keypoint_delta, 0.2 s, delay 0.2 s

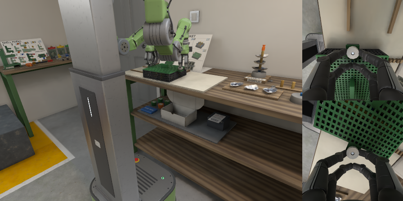R 195 291 1180, 0 100 0, 26 0 96, 21, tips 18 -18 146, 18 19 146, -18 4 142, -18 -5 141. L -8 290 1349, 0 100 0, 67 0 74, 21, tips 19 18 146, 18 -18 146, -18 -5 141, -18 5 141. Base. Camera 1180, -2 40 92, 100 6 0

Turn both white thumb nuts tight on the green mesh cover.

R499503503501499495499500505t500497500i500501500m500501500r500499500 L502502500502501504500501494t500502500i500498500m500499500r500501500
